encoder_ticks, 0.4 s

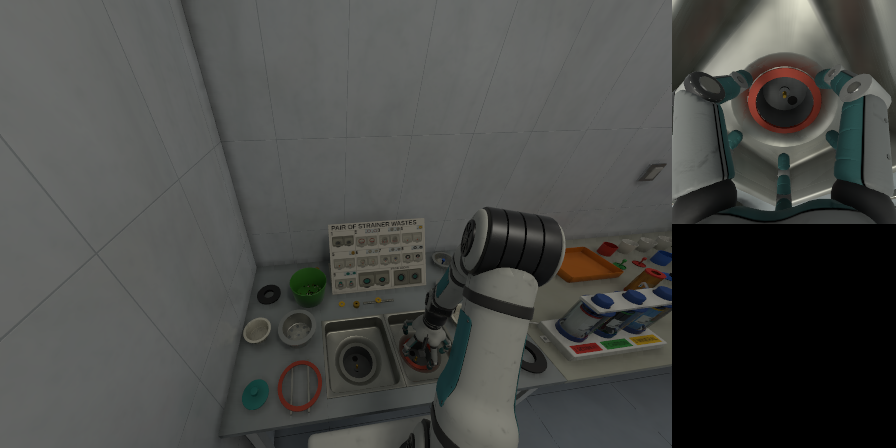R joints 29 29 130 0 21 -25, 403 -187 825, 0 0 -100, 100 -6 0, 118, tips 0 -67 146, 64 -21 147, 40 54 146, -39 54 147, -64 -21 146. Torso joints 684. Base. Camera 30 174 1649, 81 -10 -57, -13 -99 0
2374,2382,3523,2047,2286,1761,118,0,-67,146,64,-21,147,40,54,146,-39,54,147,-64,-21,146,684,0,0,2048

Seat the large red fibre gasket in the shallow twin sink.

2322,2244,3578,2047,2369,1813,125,0,-72,146,69,-22,147,42,58,146,-42,58,147,-69,-22,146,684,0,0,2048
